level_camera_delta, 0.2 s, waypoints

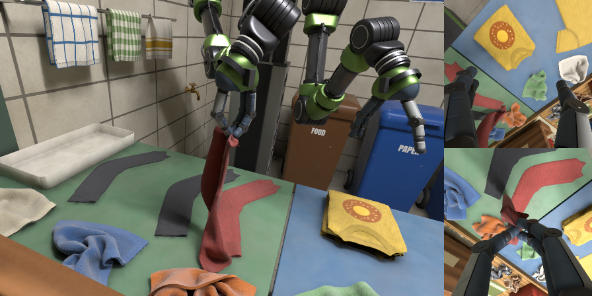R 36 192 497, 0 100 0, 85 0 52, 0, tips 0 -6 145, 12 6 147, -12 4 146. L 387 191 523, 7 99 -16, 38 -17 -91, 126, tips 0 75 145, 12 -74 147, -12 -74 147. Base. Camera 1273, 4 43 90, 100 -8 0

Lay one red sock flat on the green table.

R503517522500499500500t500532478i500473484m500475485 B500500500
